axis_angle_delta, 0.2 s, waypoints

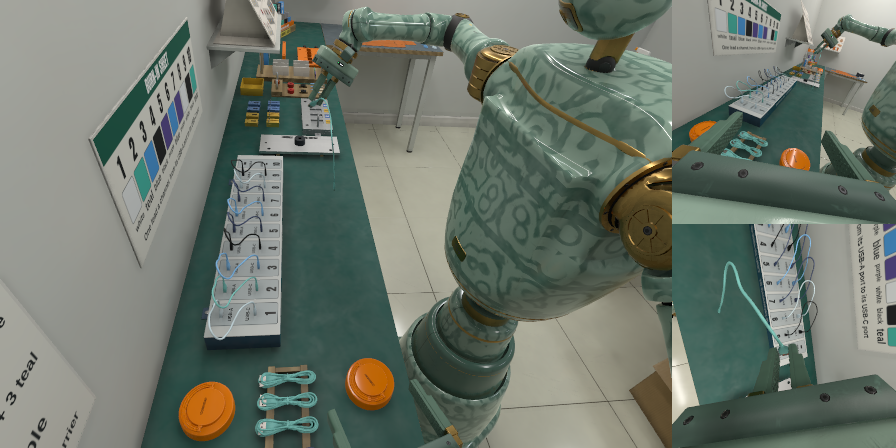R 409 -467 306, 51 22 -83, 85 3 53, 14. L 408 312 228, 22 -95 -20, -97 -23 -1, 110. Base. Camera 532 495 717, -17 -73 -66, -99 15 9

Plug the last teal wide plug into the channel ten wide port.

right position: -0.4 0.1 1.5; rotation: 0.50 -0.66 0.57 3.5; gripper: 0.0
left position: 0.0 -0.1 -0.1; rotation: -0.12 -0.61 -0.78 0.9
